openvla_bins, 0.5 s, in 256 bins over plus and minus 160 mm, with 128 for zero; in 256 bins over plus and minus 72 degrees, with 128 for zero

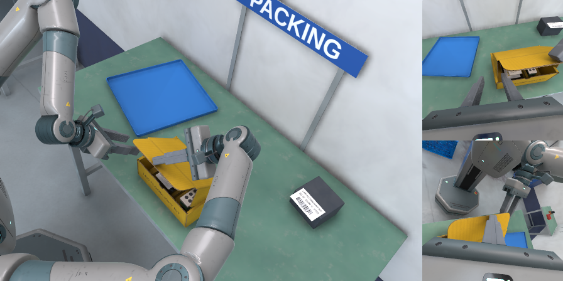R -140 53 971, -81 17 56, -17 -98 4, 0. L -242 12 1081, 48 15 86, 63 62 -46, 50. Base. Camera 1827, 12 -63 -77

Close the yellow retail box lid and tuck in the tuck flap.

128 127 128 128 128 128 0 136 83 164 84 128 159 189 128 128 128
